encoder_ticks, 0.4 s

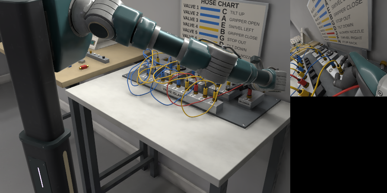R joints 30 65 -45 43 -27 75 135, 483 -453 61, -7 82 -56, 99 13 6, 12, tips 17 28 107, 17 66 107, 7 44 71, -10 40 65, -21 40 58. Torso joints 762. Base. Camera -655 -643 600, 79 39 -46, 43 -90 -2
2392,2790,1537,2540,1737,2903,3588,12,17,28,107,17,66,107,7,44,71,-10,40,65,-21,40,58,762,0,0,2048

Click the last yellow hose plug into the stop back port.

2387,2788,1540,2540,1742,2902,3586,14,17,27,106,17,67,107,7,44,73,-10,41,66,-21,39,60,768,0,0,2048
